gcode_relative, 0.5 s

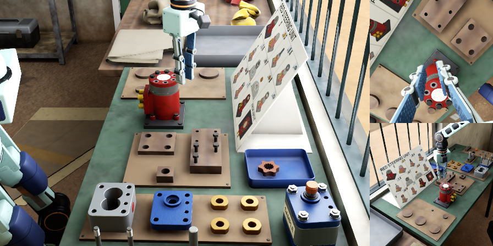R 533 -9 981, -1 1 -100, -78 -63 0, 23. Base. Camera 314 -1095 1527, 16 83 -53, 98 -21 -2

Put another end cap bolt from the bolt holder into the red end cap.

G91 G1 X38.2 Y-109.9 Z-51.6 A0.2 B0.0 C-7.8 S23.4
